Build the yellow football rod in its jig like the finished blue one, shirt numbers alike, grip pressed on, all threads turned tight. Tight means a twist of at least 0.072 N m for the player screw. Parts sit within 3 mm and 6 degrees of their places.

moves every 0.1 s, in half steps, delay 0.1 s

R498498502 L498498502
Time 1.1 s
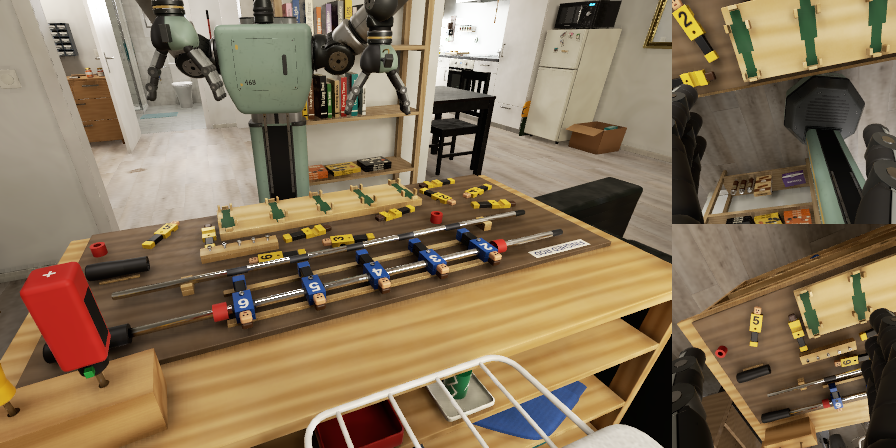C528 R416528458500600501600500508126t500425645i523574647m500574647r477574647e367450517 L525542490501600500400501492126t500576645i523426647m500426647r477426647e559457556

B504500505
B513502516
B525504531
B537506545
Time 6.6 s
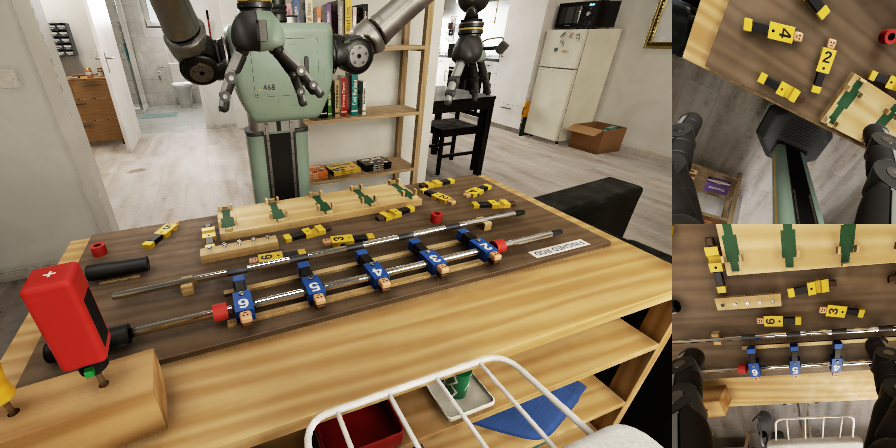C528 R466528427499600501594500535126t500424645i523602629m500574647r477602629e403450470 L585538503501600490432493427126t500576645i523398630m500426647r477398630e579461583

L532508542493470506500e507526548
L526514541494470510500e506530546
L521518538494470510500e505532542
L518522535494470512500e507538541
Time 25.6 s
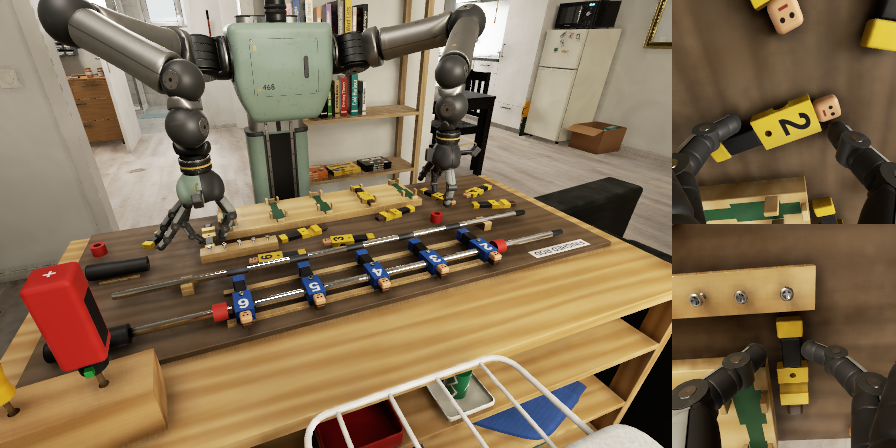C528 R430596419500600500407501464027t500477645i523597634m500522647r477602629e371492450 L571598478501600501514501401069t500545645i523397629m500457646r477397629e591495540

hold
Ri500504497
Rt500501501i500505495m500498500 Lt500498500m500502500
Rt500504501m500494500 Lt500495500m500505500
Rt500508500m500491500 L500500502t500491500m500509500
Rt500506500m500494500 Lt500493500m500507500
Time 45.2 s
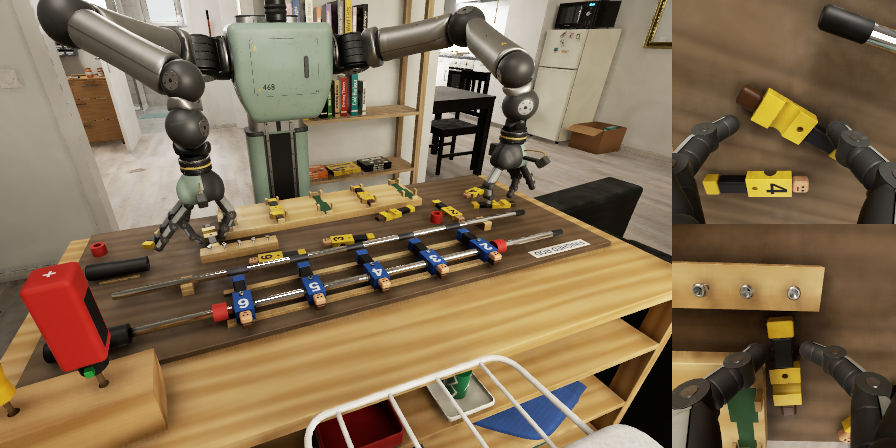C528 R430597419500600500411500455025t500477645i523602629m500521646r477602629e370492450 L607596468500600501416500445070t500545645i523397629m500456646r477398629e589497534

hold
L498500502
R498500500
hold
hold
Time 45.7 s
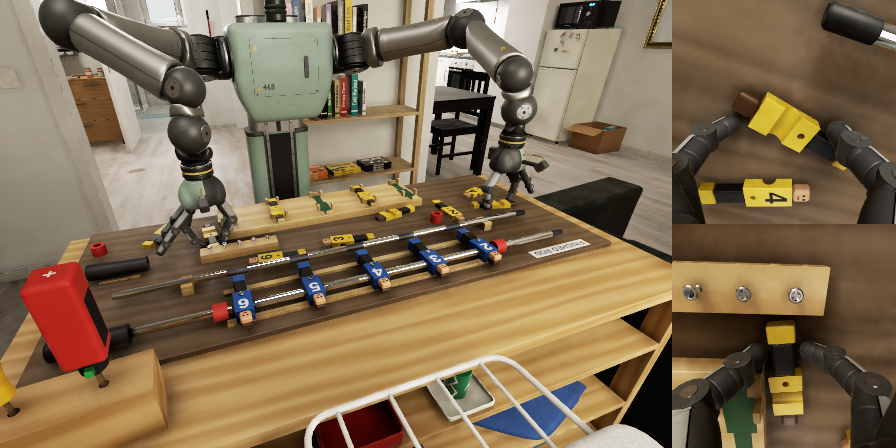C528 R430599419500600500411500455025t500477645i523602629m500521646r477602629e371494449 L607598468500600500416500445070t500544645i523397629m500456646r477398629e589498534

hold
Rt500503500m500497500 Lt500497500m500504500
Rt500507500m500495500 Lt500493500m500507500
Rt500510500 Lt500490500m500510500
Rt500505500m500495500 Lt500499500m500502500
Rt500505500m500495500 Lt500495499i500502502m500507499r500502502
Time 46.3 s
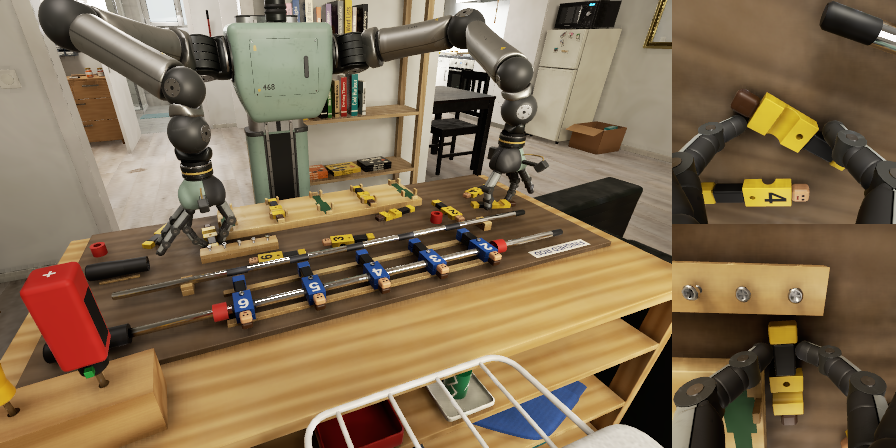C528 R430599419500600500411500455016t500483645i523602629m500517647r477602629e371494449 L607598468500600500416500445059t500540645i523397629m500463646r477398629e589498534

Rt500502499m500495498 L500498502t500491499i500506505m500513498r500506505
Rt500506497i500496503m500491496r500496503 L500480502t500488499m500515498
R498496500t500509496i500494505m500486494r500494505 L494460501500502500500t500489499i500506505r500506505
R492474500i500494505r500494505 L469452499500510500500t500488498i500506505m500515497r500506505
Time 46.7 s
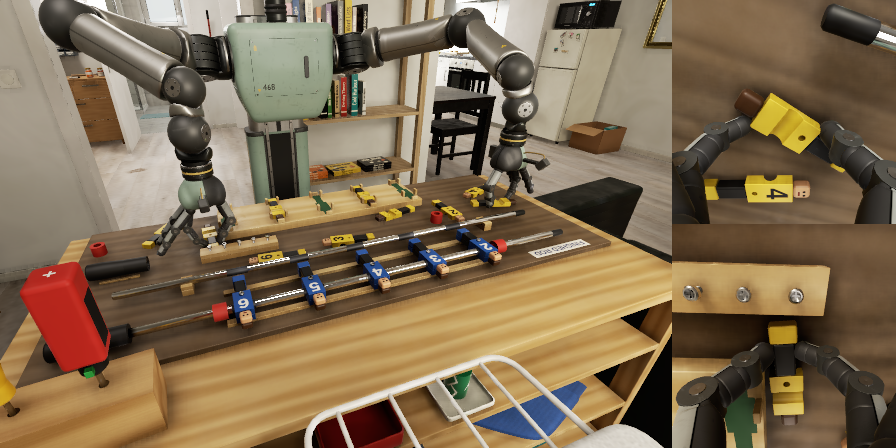C528 R430599419500600500411500455014t500484645i523600631m500515646r477600631e371494449 L607596468500600500416500445053t500538645i523403633m500467646r477403633e589498534

R488450501500506500500t500509497i500494505m500486495r500494505 L440456497500518500500i500507505r500507505
R491444506500528500500i500494505r500494505 L415470497500526500500i500507505r500507505
R495452515500554500500i500493505r500493505 L400486494500532500500r500507504
R499468523500574500500i500493504r500493504 L394494493500534500500i500505503m500516497r500507504
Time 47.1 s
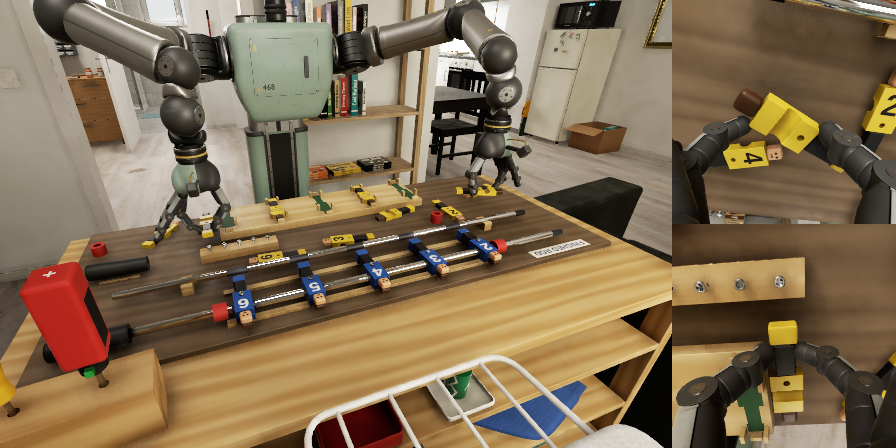C528 R429589420500600500405500468013t500484645i523593637m500515646r477593637e368490451 L593588467500600500409500459053t500537645i523410639m500466646r477410639e589493536

R500482527502586500500e491500504 L391496492500534500500
R499492531502592498500i500495503r500495503e493502504 L391494492500534500500i500503502r500506503
R499494531500594498500i500493504r500493504 L390494492500534502500i500503502
R499496531500592500500 L392494496500534502500r500505502
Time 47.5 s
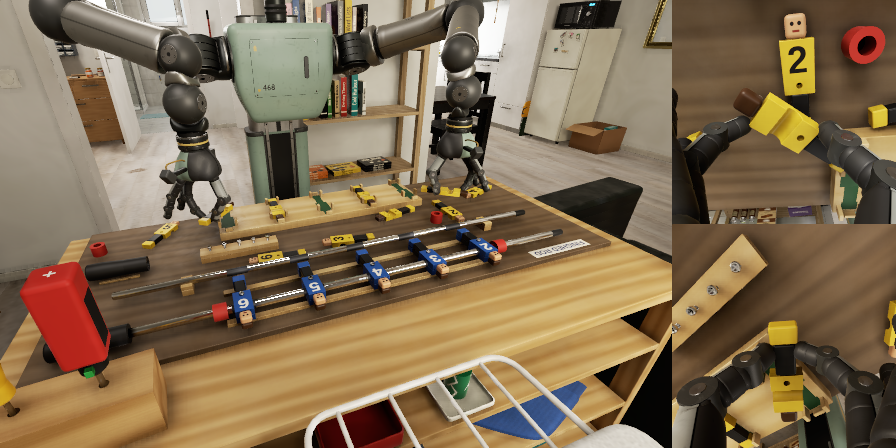C528 R429586426500600500405500532013t500484645i523586641m500515646r477586641e365490453 L570588464501600500401501484053t500537645i523414642m500466646r477417643e586490532

R499498533502592500500e498498500 L392496496500534502500i500501500r500504502e469486456
R501498533502592500500e501488504 L394496493500534502500e464484451
R501498531500592500500i500498501r500498501e498494502 L393494491500534502500e459488448
R499498533500594500500e494504501 L392494494500534500500i500503501e457490448
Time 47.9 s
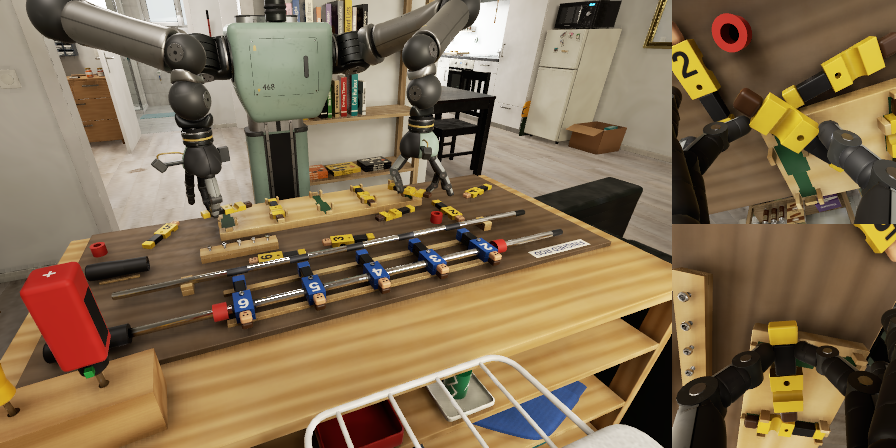C528 R429586432500600500447500585013t500484645i523581644m500515646r477581644e363490454 L547587463500600500400500509053t500537645i523416642m500466646r477422645e580487523

R499498533502592498500e492508502 L392494494498534500500e453490447
R499498533502592498500e494506501 L392494494498534502500i500504502
R501496533500592500500e498490502 L394496495500534502500i500504502
R501496531500592500500e503486503 L396496495500534500500
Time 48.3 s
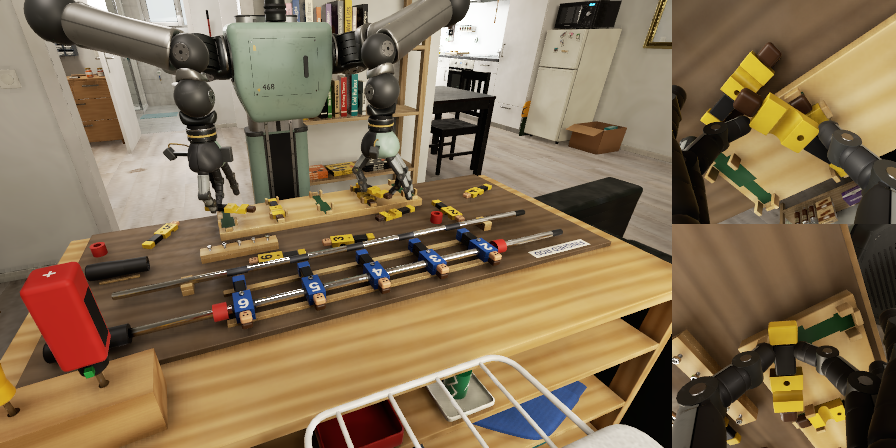C528 R428586439500600500513500599013t500484645i523580645m500515646r477580645e361491454 L524586461500600500406500535053t500537645i523419644m500466646r477422645e570485512

R501498533502594500500e500496502 L394494495500534500500
R501500533502592500500e498504498 L398494494500532502500
R501500531502588500500e498506498 L406496495500530502500
R502502526500576500500e499508496 L425502496498524502500
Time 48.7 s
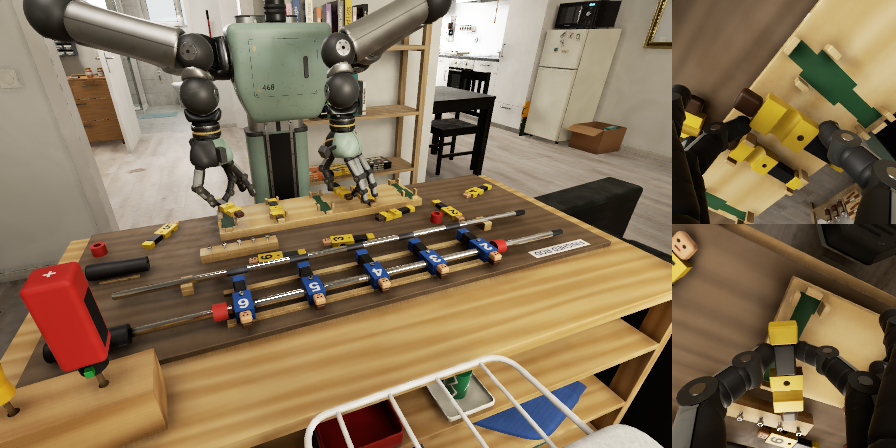C528 R429586445500600500573500568013t500484645i523580645m500515646r477580645e361489455 L502585459500600500418500557053t500537645i523422645m500466646r477422645e556483501

R501504522500560500500e502504498 L444506498498518502500
R502508518500538500500e503504497 L467510501500512500500
R503512512500518500500e501510496 L486512503500504500500
R501508506 L496508501
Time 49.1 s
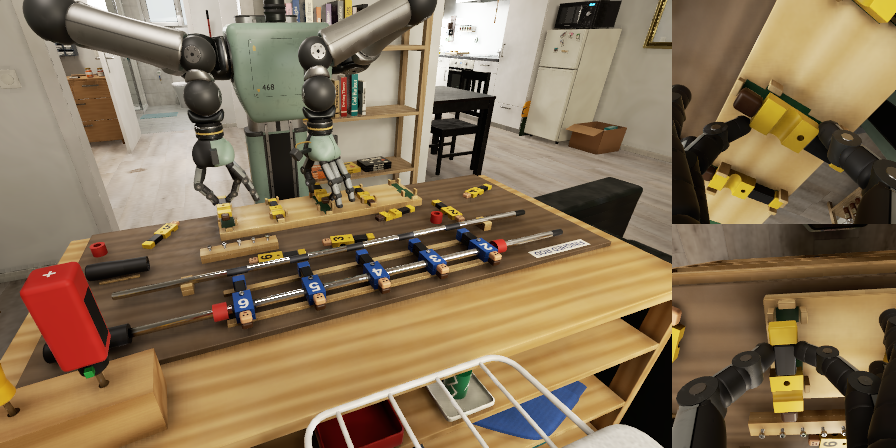C528 R429587449500600500593500537013t500484645i523580645m500515646r477580645e361490455 L491587458500600500425500566053t500537645i523422645m500466646r477422645e546484496

hold
hold
L503498503
hold
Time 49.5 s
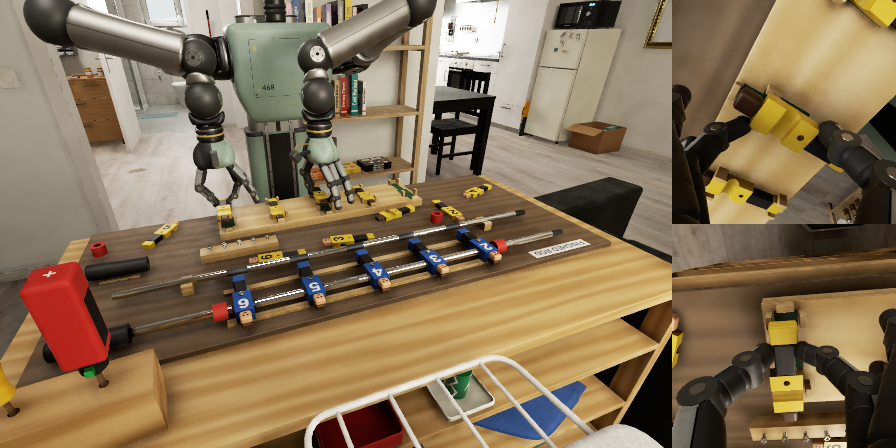C528 R429588449500600500594500535013t500484645i523580645m500515646r477580645e361491454 L491588458500600500425500566053t500537645i523422645m500466646r477422645e546484495

hold
R503498503 L503498503
L505498503
hold
hold
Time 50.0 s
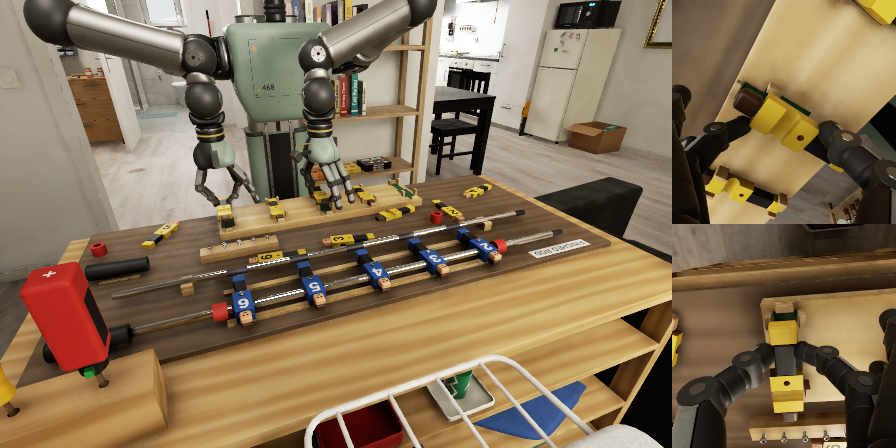C528 R429588449500600500593500535013t500484645i523580645m500515646r477580645e361491454 L491588458500600500425500566053t500537645i523422645m500466646r477422645e546484496

hold
R503502503495500497500 L502502502500494498500
R503508503493498495500 L504506501501490496500
R501514504493498497500 L505512503501494496500
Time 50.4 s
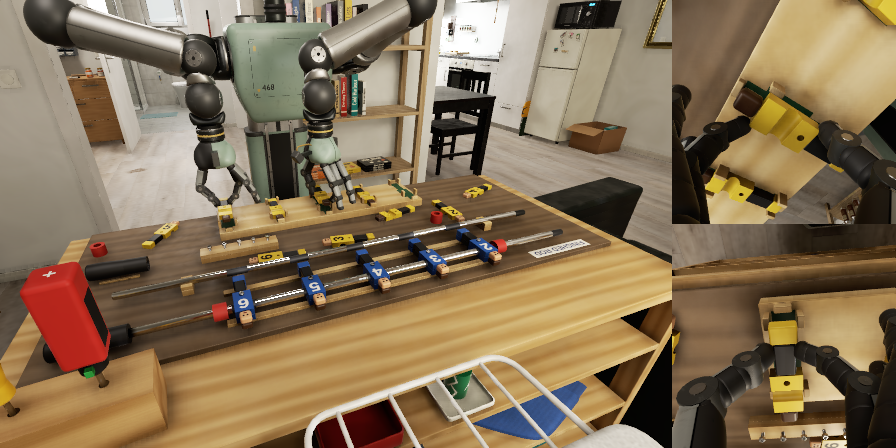C528 R429589449501600498593500536013t500484645i523580645m500515646r477580645e360492455 L492588458501600500423501564053t500537645i523422645m500466646r477422645e546485495

R500518502 L503516503
R502518502 L500516502
R502516502 L500514502
R500510502 L501512504
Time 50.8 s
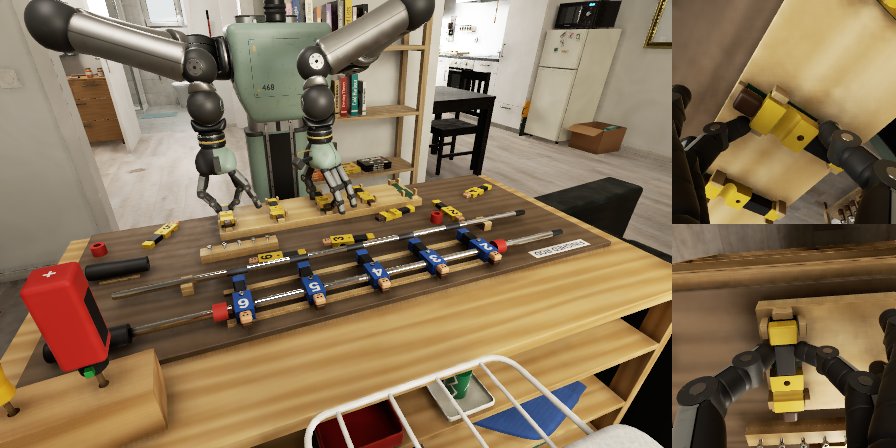C528 R429593449502600496593500536013t500484645i523580645m500515646r477580645e360494454 L492592458502600500422502562053t500537645i523422645m500466646r477422645e545486494

R500506502500500498500 L501508504
hold
hold
R502498502 L502500502500500500500
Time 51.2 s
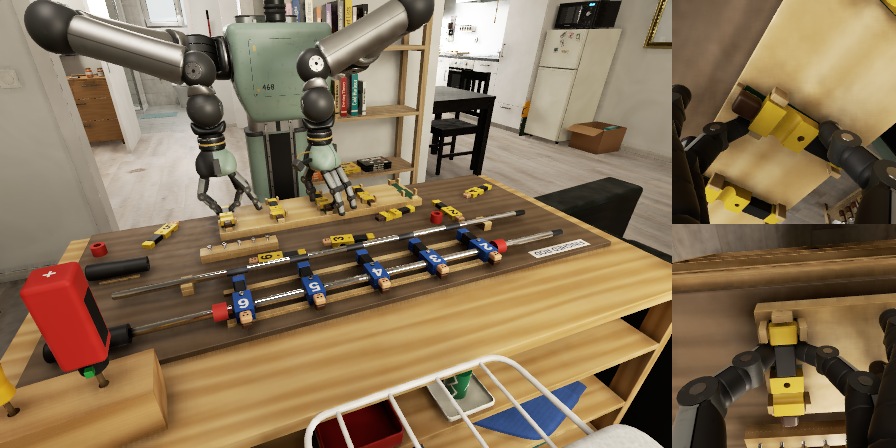C528 R429594449503600496593499536013t500484645i523580645m500515646r477580645e360495454 L492592458503600500422502562053t500537645i523422645m500466646r477422645e544487494

hold
R500500502 L500500502
hold
R500498502 L500498502
hold
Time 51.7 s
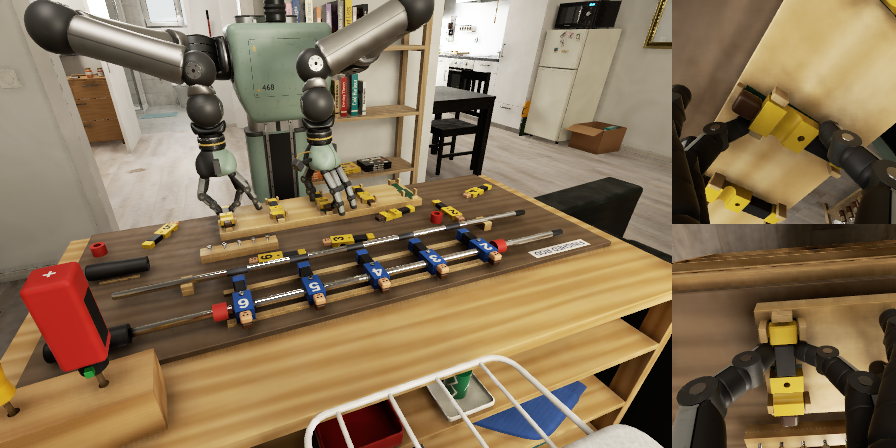C528 R429594449503600496593499536013t500484645i523580645m500515646r477580645e360495454 L492592458503600500422502562053t500537645i523422645m500466646r477422645e544487494

hold
hold
Rt500508497i500499500r500499500 Lt500490499m500515498
R500502502t500504499m500493498 L501504504t500495499m500507499
Rt500499500i500501500m500500501r500501500 L501506504500498502500t500501500m500501500
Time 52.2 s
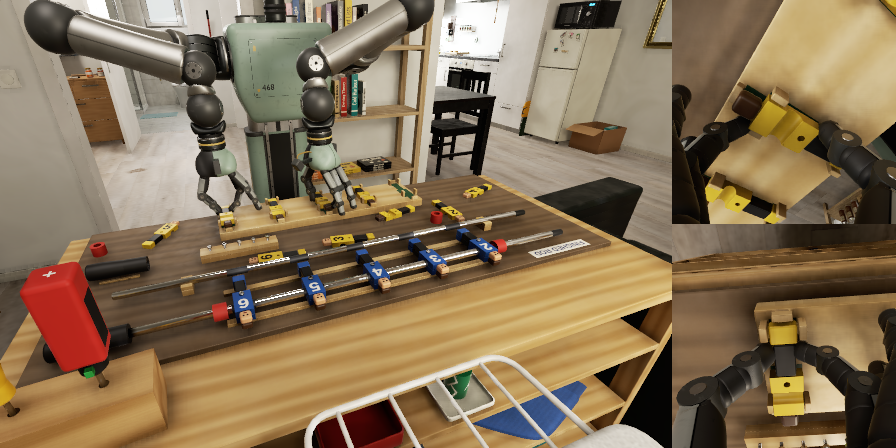C528 R429594449503600496593499536013t500484645i523579645m500515646r477579645e360495454 L492592458503600500422502562053t500537645i523422645m500466646r477422645e544487494

R500502502i500501500m500501500r500501500 L501506504m500499500
Rt500499500 Lt500501500
Rt500499500m500501499 Lt500501500
Rt500498500m500501500 Lt500502500m500499500
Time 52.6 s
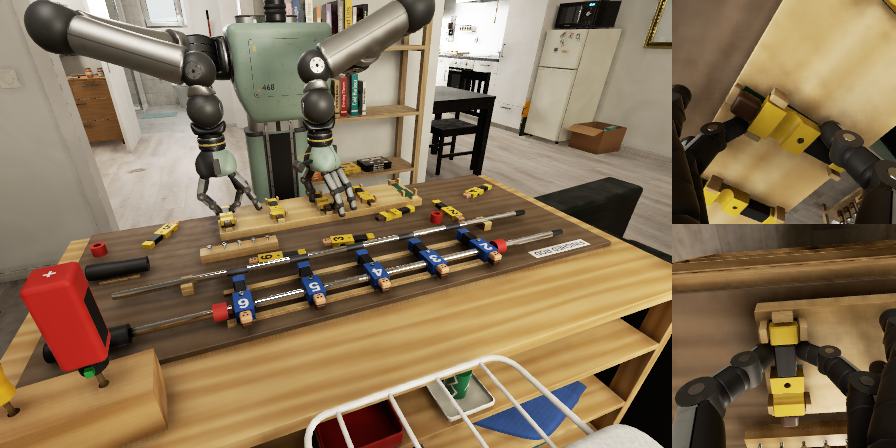C528 R429594449503600496593499536016t500483644i523580645m500517647r477580645e360495454 L492593458502600500421501562057t500538645i523422645m500464646r477422645e545488494

Rt500493500i500503499m500505500r500503498 Lt500506500i500497499m500495500r500497499
Rt500488501i500512493m500510500r500512493 L503496503t500511500i500487493m500490500r500486492
R501492504t500482501i500512493m500515500r500517489 L502474502t500513500i500486492m500490500r500483490
R501484504t500483500i500516489m500518499r500516489 L502452502500496500500t500508500i500487491m500494500r500484489
R501472504t500487500i500512491m500514500r500511491 L513452501496468501500t500502500i500488491m500498500r500488491
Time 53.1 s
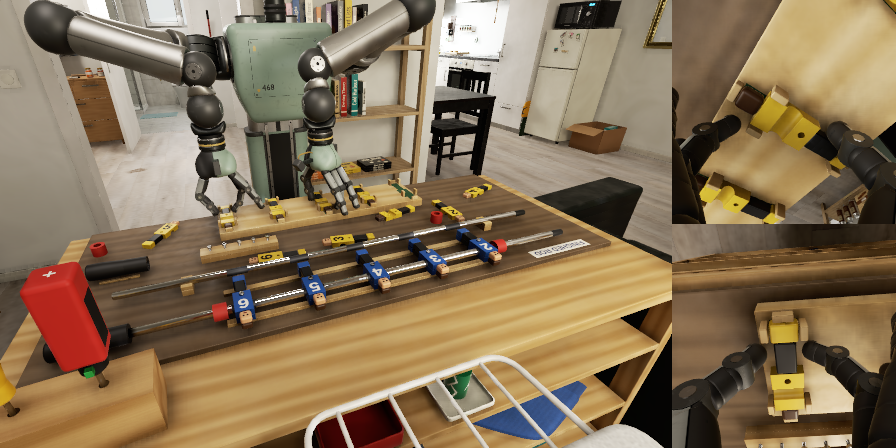C528 R429593449503600496593499536034t500474645i523589640m500525646r477590639e360495454 L492591458502600500421501562073t500547645i523412640m500456646r477411640e545486494

R500466502t500490500i500508493m500509500r500507494 L525466501493438504500t500498500i500490492r500492494
R491464498500494502500t500490500m500508500 L533482499491420504500i500493494r500495496
R479468490500488502500i500504496m500505500r500503498 L534494498491414504500i500496497
R465476483500482502500i500504496 L532496497488412503500r500499499e527510512
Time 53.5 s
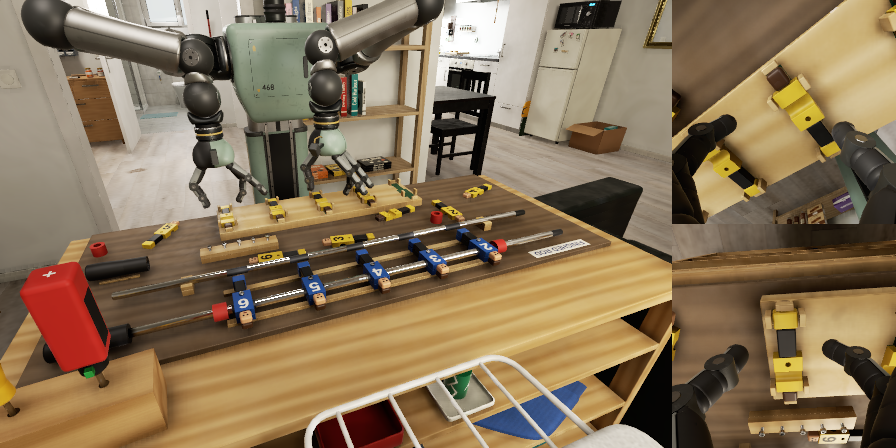C528 R428587449502600496592499538062t500460645i523598633m500540646r477601630e358492456 L496584458501600496404502527077t500549645i523400631m500454646r477399630e552485498

R452486480502478502500i500504496 L533498499487410499500i500499499e509486512
R448492477502474502500 L533496499489410496500e497482507
R446494477500474502500 L531496499489410496500e488482501
R448494477500476502500i500506494 L534498496490410494500e478482495
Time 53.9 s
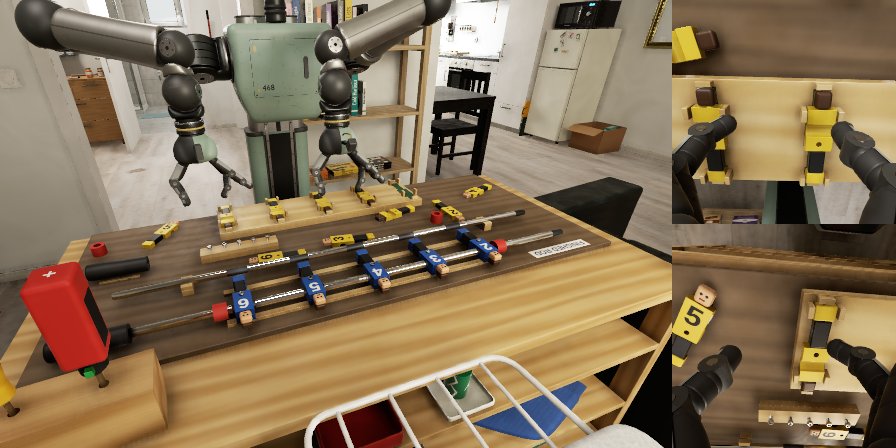C528 R419584445502600498585499552069t500456645i523598633m500543646r477603629e349494462 L503583457506599489408501461077t500548645i523398630m500454646r477398629e555484501

R450496479501476504500 L534500496492410492500e467478491
R454496478501476504500 L534498496491410490500e460480488
R457494481500478502500i500504496 L532498497493412489500e454476488
R462494484500480502500 L532498497495410489500e455488484
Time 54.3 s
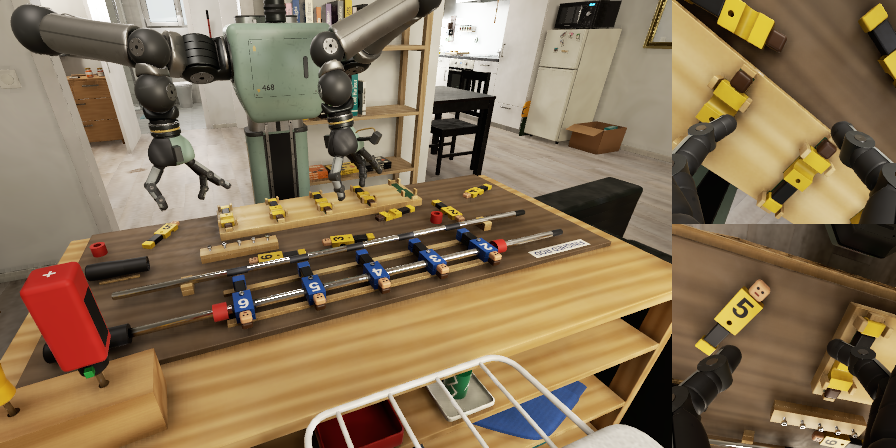C528 R408583439501600500574499567069t500456645i523599632m500543646r477603629e342496467 L511583455518598491452501412077t500548645i523398629m500454646r477398629e549479500

R466496485498482502500 L532498497497410488500e451492482
R471500488498486502500 L534498494499412488500e451496482
R475502491500488502500 L536498494501410487500e454504480
R482506494500492502500i500504496 L534498494504410489500e456508479
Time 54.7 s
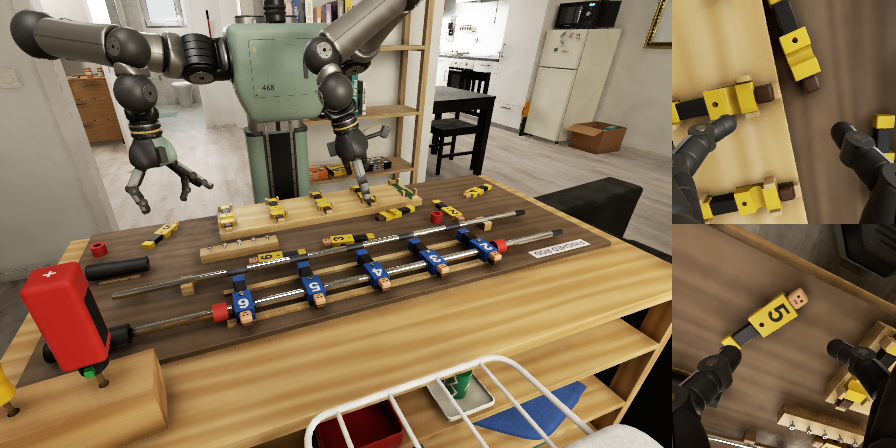C528 R400583435501600500564500576069t500456645i523598633m500543646r477603629e338498470 L518583454529596505518500402077t500548645i523398629m500454646r477398629e540476497

R489508496 L536500494506412488500e463518480
R496508499 L537498494506410490500e466524479
R500504500 L536500496508412492500e473526481
Ri500504496 L536500498509414494500e479534478
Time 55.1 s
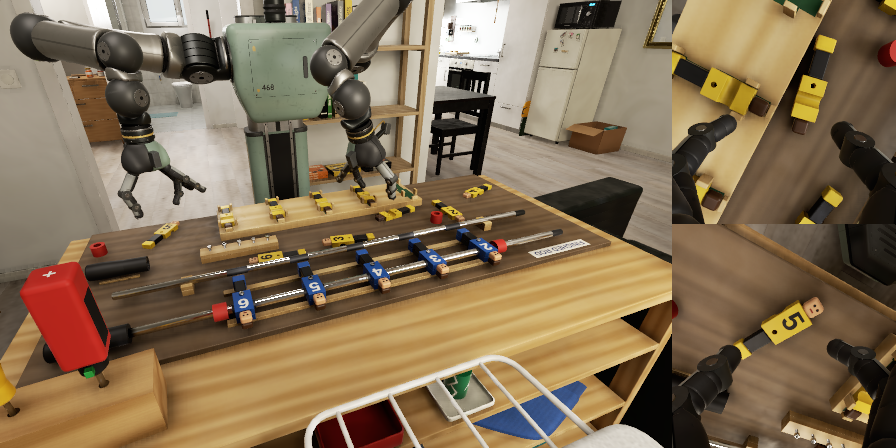C528 R397585434500600500562500579069t500456645i523598633m500543646r477603629e337499471 L525583453524593528576500435077t500548645i523398629m500454646r477398629e532479493

R503498503 L534502498509420496500e486534483
L532502497507430496500
L524504499508444498500
Ri500504496 L517510502504464499500
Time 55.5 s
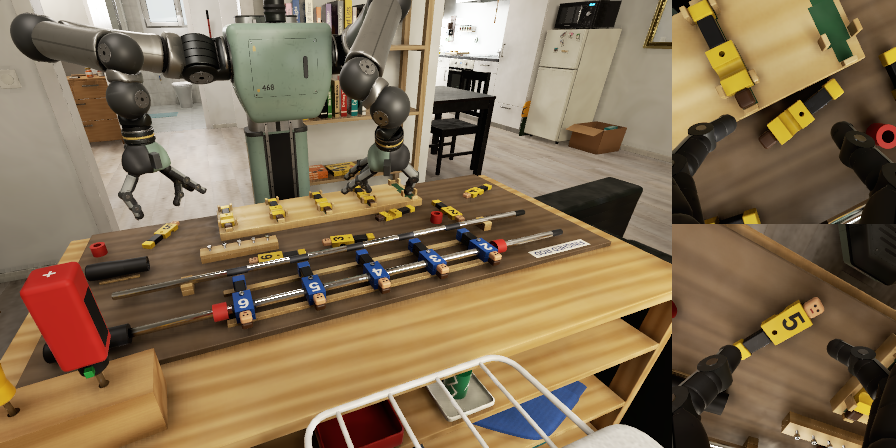C528 R397585434500600500562500579069t500456645i523598633m500543646r477603629e337499471 L532583452505589544599499490077t500548645i523398629m500454646r477398629e530485490

L511514504502484500500
L505508505
L501502504500500500500
Ri500504496
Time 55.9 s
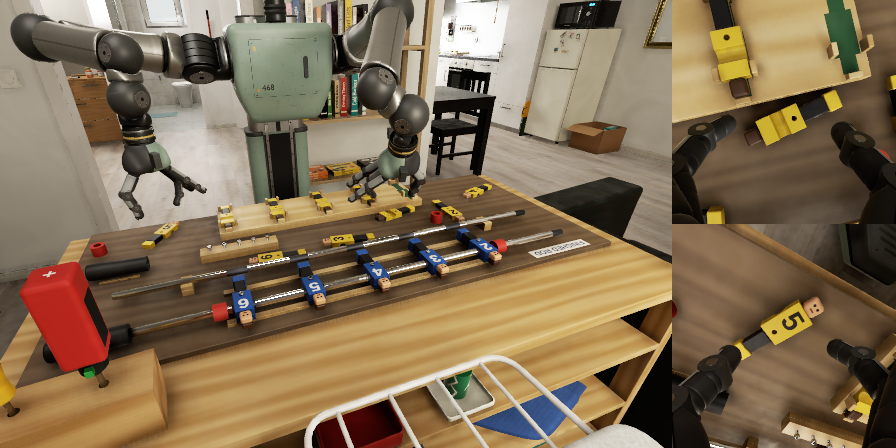C528 R397585434500600500562500579069t500456645i523598633m500543646r477603629e337499471 L534585452497588547600499507077t500548645i523398629m500454646r477398629e532490488

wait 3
Ri500504496
hold
hold
R503514505500498500500 L499514506500498502500t500497500m500503500
R506530507i500504497 L499528504t500498500i500500501m500504500
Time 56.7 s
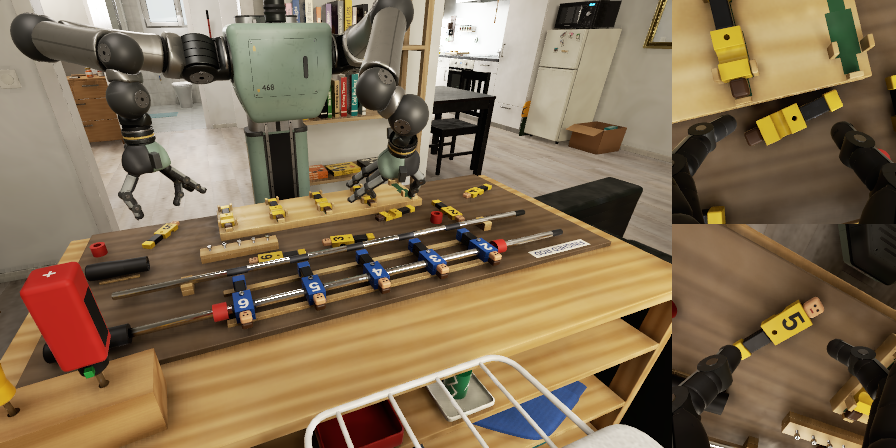C528 R397585434500600500562500579069t500456645i523597634m500543646r477603629e337499471 L534585452498588547600499507077t500548645i523398629m500454646r477398629e532490488

R503540505 L501538504t500495500i500502502m500510500r500503503
R500542502 L502540502t500499500i500500501m500501500r500499500
R500540502i500504496 L501538504t500498500m500503500r500500499
R501532504 L501532504m500497500r500499499
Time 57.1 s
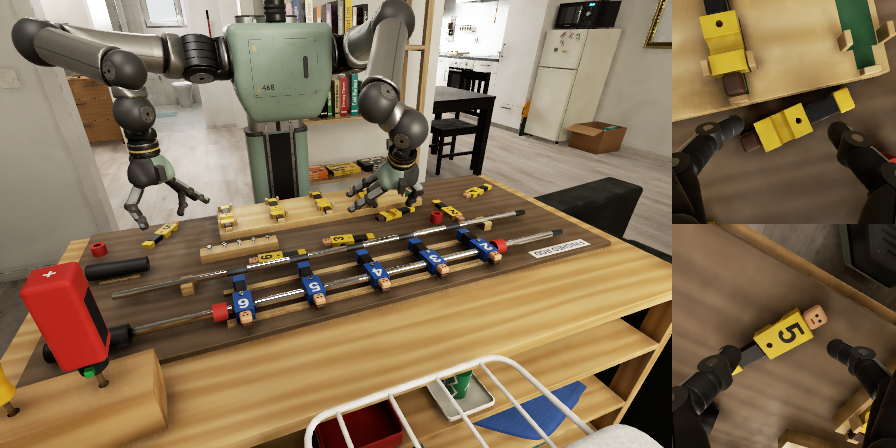C528 R398593434500600500561500579069t500456645i523599632m500543646r477603629e338502470 L534593452496588547600500508067t500545645i523398630m500460646r477398630e533496487

R501522504i500504497e508502492 L501522504r500498498
R500512502i500502498e505498495 L501514504i500498498
R500504502i500503497e503496497 L501506504498500500500
Re503500497
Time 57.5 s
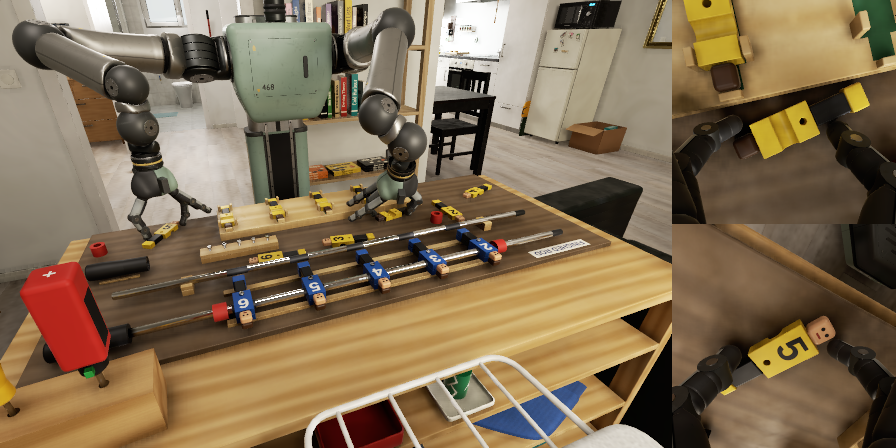C528 R398599435500600500561500579070t500456645i523601631m500543646r477603629e339503469 L534598452496588547600500508068t500545645i523399631m500458646r477399631e533500486

Rm500500501 Lm500498501
hold
Rt500502500m500498501 Lt500498500i500498498m500501501r500498498
Rt500505500m500494500 Lt500495500m500505500
Rt500509500m500491500 L501504504500498500500t500491500m500509500
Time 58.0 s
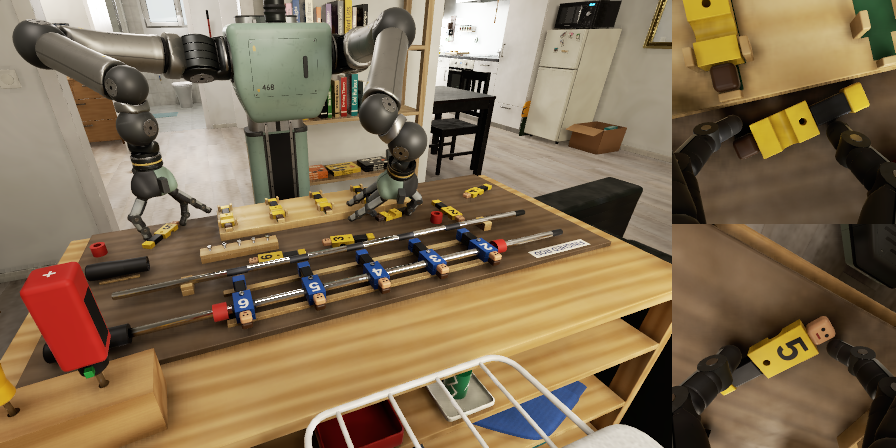C528 R398599435500600500561499579069t500456645i523602629m500542646r477603629e339503469 L534598452496588547600500508068t500544645i523399631m500458646r477399631e534500487

Rt500510500m500489500 Lt500492500i500498498m500507500
Rt500503500i500499501m500494500r500499501 L501506504500500500500t500496500i500499499m500506500r500499499
Rt500506499i500495504m500488499r500497503 Lt500491499i500502501m500512498r500501501
R500498502t500509498i500494505m500483497r500493506 L501502504t500489499i500505504m500516498r500505504
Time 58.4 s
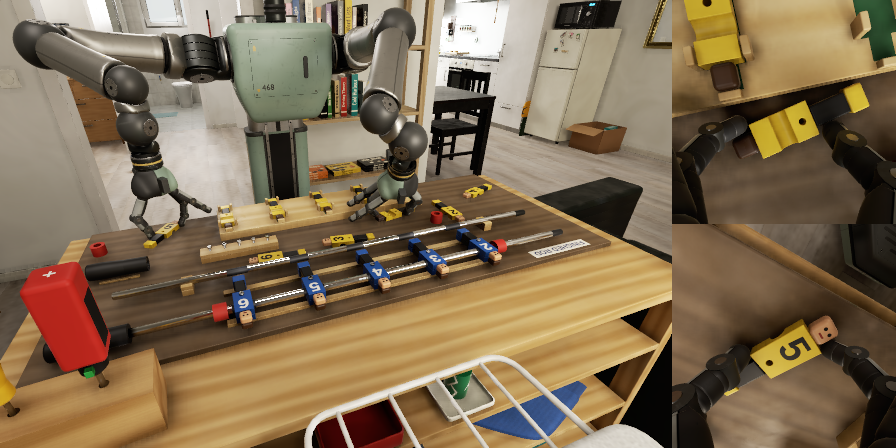C528 R398599435500600501561499579056t500463645i523602629m500537646r477603629e339503469 L534598452496588547600500509061t500541645i523400631m500462646r477400631e534500487

R500484502i500494505r500492506 L501482504t500488499i500506505m500515498r500507505
R500466500498504500500t500511498i500494505m500484497r500493506 L501456506500498502500t500487498i500505504m500512498r500507505
R502454489498518500500i500494505r500494505 L510440518500478500500i500503502m500514497r500507505e529452520
R505454476500534500500i500493505r500493504 L518442535500454500500i500503502r500507504e572448539
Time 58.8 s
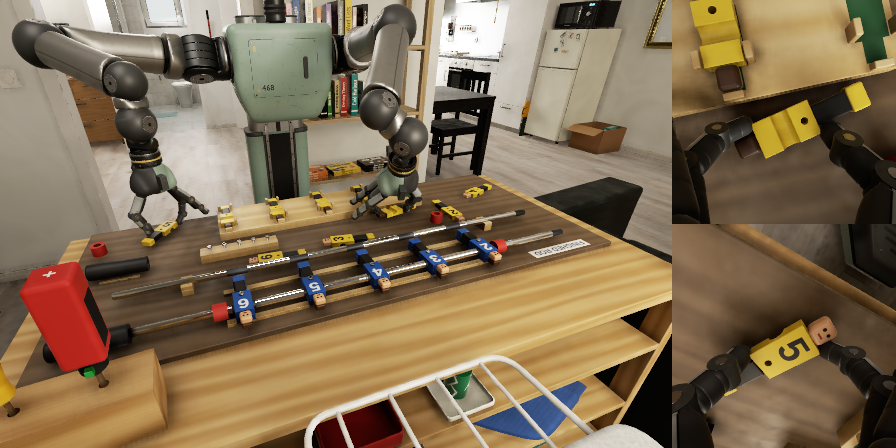C528 R398596434500600500562500578053t500464645i523596635m500535646r477594636e338502470 L534594451496588547600500509053t500538645i523407638m500467646r477407637e534497487

R510468461500552500500i500493504r500495503 L530462551498432500500t500489499m500515497r500507504e620464561
R510484446500566500500i500494504 L536484559500418500500i500503502r500505503e655498586
R509494442500570502500i500494504 L537496563500414502500r500506503e657520606
R507496441500570500500i500494503 L535498564500414502500
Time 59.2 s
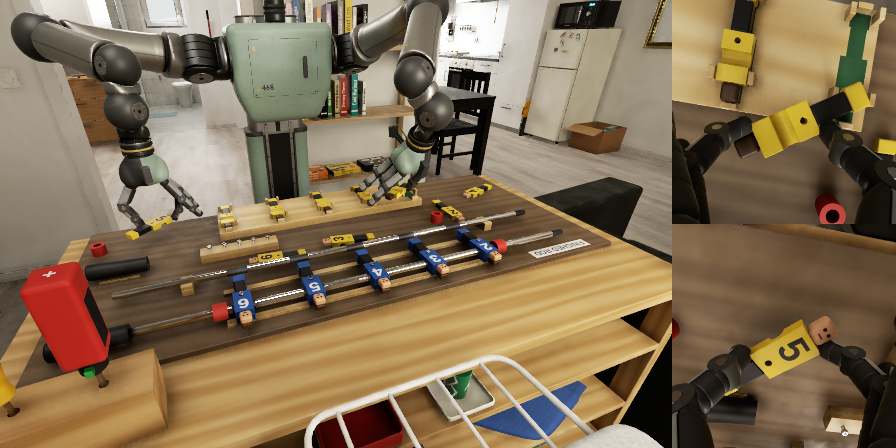C528 R399589426500600500586500551053t500464644i523588640m500535646r477585643e342499466 L539586461476589540585500552053t500538645i523411640m500467646r477415642e559489501

R505498448498564500500i500498501 L531496563500416500500
R502500456498558500500i500499500 L528496559500420500500r500504502
R504502464498548500500i500498501 L526500552500432500500
R504506472500536500500e525496482 L521506540500448502500
